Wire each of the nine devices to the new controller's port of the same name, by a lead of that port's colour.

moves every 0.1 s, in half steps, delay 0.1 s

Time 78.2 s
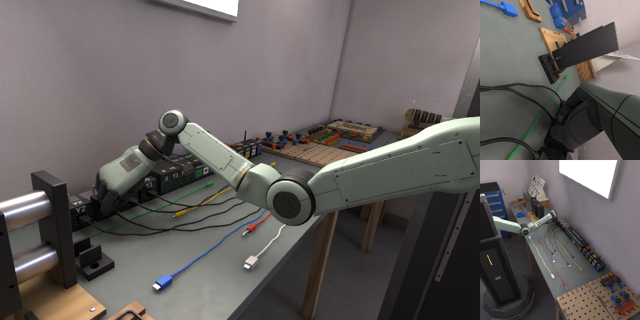C519 R427594414456586525451500413002t521542648i522573651m508554575r486552568e535563386

hold
R504498502t501517494i502480493
R504496502t501500500i500499500
Rt500499500i501500500
R504490502i501500500
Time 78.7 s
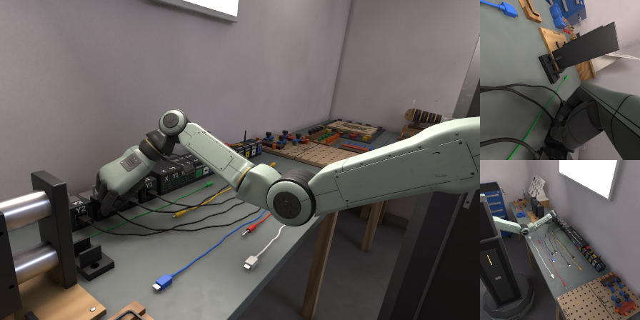C519 R428594414456587525451500413004t521541648i522575651m508554576r486552568e536563386

R512472500t500499499i500499499
R523454500500504500500t500499500i500499499
R549464519500518500500t500495500i500503499m500500501r500499501
R571486543499530498500t499492501i499507500m500499507r500498505
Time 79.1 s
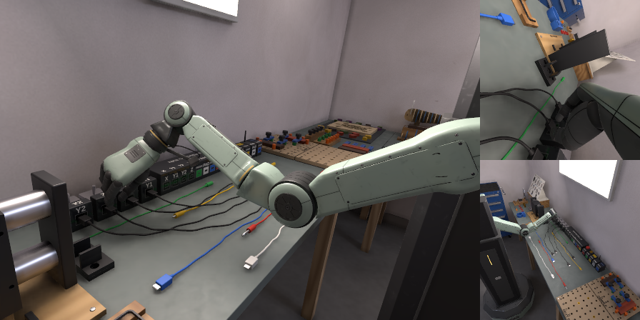C519 R431587414457586527448500414006t521540648i522575651m508554576r486552568e536564387

R580500559499538498500i498505500r500497508
R583502564500540500500m500500507r500497508
R584504566500540500500t499498500i499500499m500500503r500499506
R584504568500540500500m500500503r500500504
